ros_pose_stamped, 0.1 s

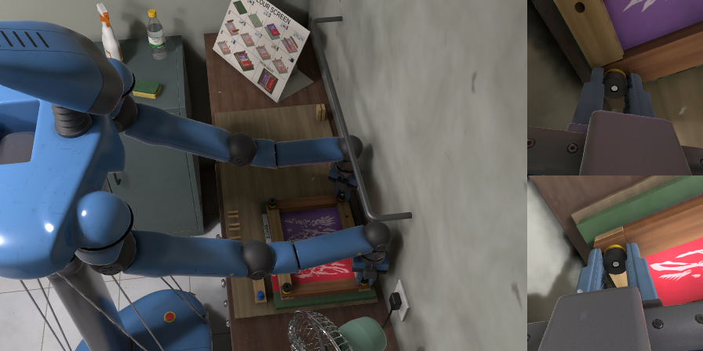R 721 -158 75, 0 1 -100, -98 22 1, 24. L 723 149 75, 0 0 -100, -84 55 0, 25. Base. Camera 329 -935 1547, 8 63 -77, 99 -13 0
right_pose: {position: {x: 0.7215, y: -0.1579, z: 0.0753}, orientation: {x: -0.625, y: 0.780, z: 0.003, w: 0.000}}
right_gripper: {position: 0.0244}
left_pose: {position: {x: 0.7233, y: 0.1487, z: 0.0751}, orientation: {x: -0.476, y: 0.879, z: 0.001, w: 0.002}}
left_gripper: {position: 0.0248}
base: {forward: 0.0000, left: 0.0000, turn_left: 0.000}

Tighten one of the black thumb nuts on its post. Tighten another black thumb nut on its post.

right_pose: {position: {x: 0.7219, y: -0.1580, z: 0.0748}, orientation: {x: -0.622, y: 0.783, z: 0.003, w: 0.000}}
right_gripper: {position: 0.0384}
left_pose: {position: {x: 0.7226, y: 0.1487, z: 0.0746}, orientation: {x: -0.475, y: 0.880, z: 0.001, w: -0.001}}
left_gripper: {position: 0.0378}
